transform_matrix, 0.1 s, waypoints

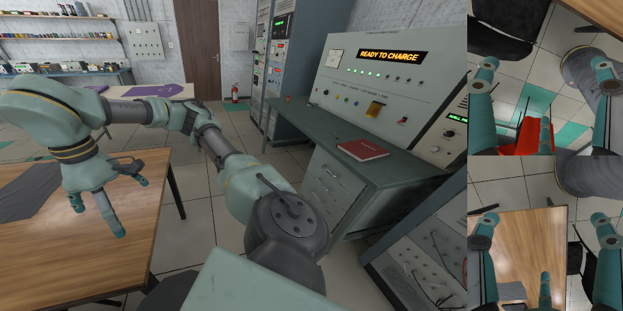R 416 -180 996, 0 0 -100, 0 100 0, 142, tips 0 -82 147, 71 41 147, -71 41 147. L 525 249 1052, 0 0 -100, 0 -100 0, 142, tips 0 82 147, 71 -41 147, -71 -41 147. Base. Head -66 36. Camera 62 -82 1316, 33 -74 -59, -91 -41 0
right matrix: -1.000 0.000 -0.004 0.416 0.000 1.000 0.003 -0.180 0.004 0.003 -1.000 0.996; gripper: 0.142; thumb: 0.000 -0.082 0.147; index: 0.071 0.041 0.147; middle: -0.071 0.041 0.147
left matrix: 1.000 0.000 -0.002 0.525 0.000 -1.000 0.002 0.249 -0.002 -0.002 -1.000 1.052; gripper: 0.142; thumb: 0.000 0.082 0.147; index: 0.071 -0.041 0.147; middle: -0.071 -0.041 0.147
base: 0.000 0.000 0.000
head: -1.152 0.627

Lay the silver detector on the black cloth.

right matrix: -1.000 0.001 -0.002 0.416 0.001 1.000 0.001 -0.176 0.002 0.001 -1.000 0.998
left matrix: 1.000 0.000 -0.001 0.525 0.000 -1.000 0.000 0.253 -0.001 0.000 -1.000 1.052
base: -0.001 -0.015 0.017
head: -1.144 0.629
